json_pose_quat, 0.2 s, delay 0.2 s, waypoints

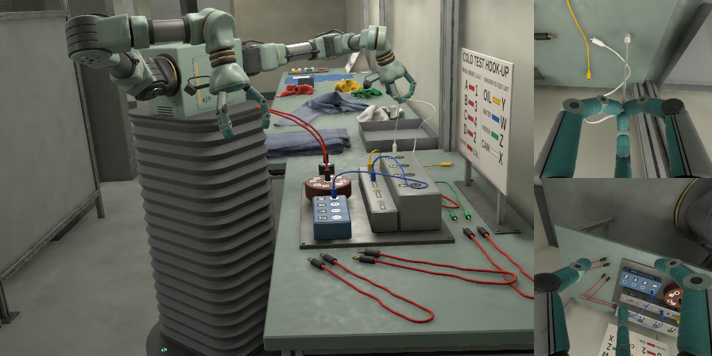R 476 -290 291, 26 -5 -97, -32 94 -13, 100, tips 0 -58 147, 50 29 147, -50 29 146. L 466 534 211, 25 32 -91, -94 32 -15, 3, tips 0 10 133, 8 -5 132, -8 -4 133. Base. Camera 1365 -1207 561, -64 71 -29, 76 65 -8
{"right": {"position": [0.476, -0.290, 0.291], "rotation": [0.124, -0.171, 0.976, -0.045], "gripper": 0.100, "thumb": [0.000, -0.058, 0.147], "index": [0.050, 0.029, 0.147], "middle": [-0.050, 0.029, 0.146]}, "left": {"position": [0.466, 0.534, 0.211], "rotation": [0.200, -0.582, 0.786, 0.053], "gripper": 0.003, "thumb": [0.000, 0.010, 0.133], "index": [0.008, -0.005, 0.132], "middle": [-0.008, -0.004, 0.133]}, "base": [0.000, 0.000, 0.000]}

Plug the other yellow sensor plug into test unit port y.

{"right": {"rotation": [0.122, -0.170, 0.977, -0.043]}, "left": {"gripper": 0.000, "thumb": [0.000, 0.008, 0.132], "index": [0.007, -0.004, 0.131], "middle": [-0.007, -0.003, 0.132]}, "base": [0.000, 0.000, -0.001]}
